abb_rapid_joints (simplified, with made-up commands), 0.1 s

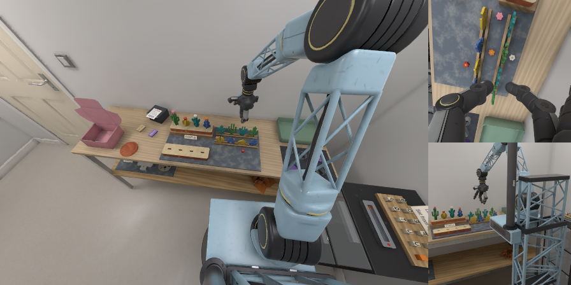R joints 3 26 13 107 -8 48 7, 678 76 1020, 0 -1 -100, 99 12 0, 21, tips 0 -23 176, 30 125 157, 0 21 178, -30 125 157. Torso joints 508. Camera 14 208 1650, 59 4 -81, 7 -100 0
MoveAbsJ [2.9,26.3,12.7,107.0,-8.0,47.8,7.0], v10, fine, tool0;
g_MoveTo 20.5;
Set_thumb [0.0,-23.3,175.7];
Set_index [30.3,124.7,157.0];
Set_middle [0.0,20.6,178.2];
Set_ring [-30.3,124.7,157.0];
Set_torso [507.8];

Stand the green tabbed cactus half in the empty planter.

MoveAbsJ [-2.2,28.3,10.7,105.9,-7.0,46.4,18.6], v300, fine, tool0;
g_MoveTo 20.1;
Set_thumb [0.0,-23.7,176.0];
Set_index [30.3,125.1,156.8];
Set_middle [0.0,20.3,178.7];
Set_ring [-30.3,125.1,156.8];
